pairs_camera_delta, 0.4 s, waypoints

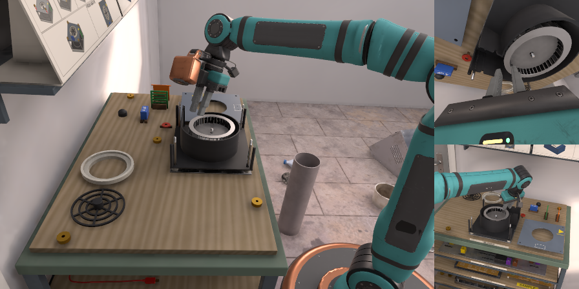R -56 -101 917, -34 91 26, 75 42 -51, 20. Camera 560, 7 -83 -56

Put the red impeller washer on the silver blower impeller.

position x=-45 y=-57 z=+46 rotation rx=+4.6 ry=-28.2 rz=-17.1 grip=+24
